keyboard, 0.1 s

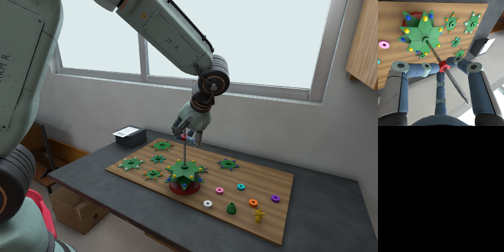R -8 275 603, -26 85 46, -42 -53 74, 21, tips 0 -12 132, 18 10 147, -20 10 148. Base. Camera 482, 0 36 93, 100 0 0

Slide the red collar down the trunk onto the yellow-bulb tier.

> f19 x15
